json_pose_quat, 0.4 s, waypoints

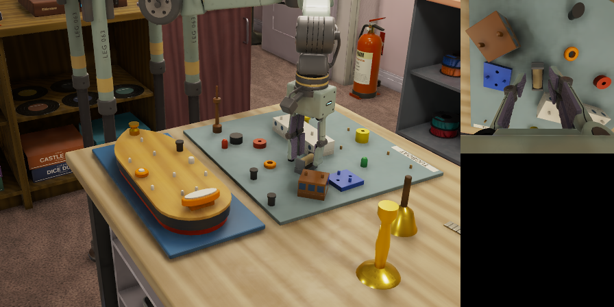R 789 36 50, 0 0 -100, -97 -25 0, 42. Base. Camera 1593 -656 587, -75 47 -46, 53 85 0
{"arm": {"position": [0.789, 0.036, 0.050], "rotation": [0.001, -0.792, 0.610, 0.000], "gripper": 0.042}, "base": [0.000, 0.000, 0.000]}

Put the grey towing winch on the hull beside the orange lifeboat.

{"arm": {"position": [0.789, 0.036, 0.030], "rotation": [0.001, -0.792, 0.611, 0.000]}}
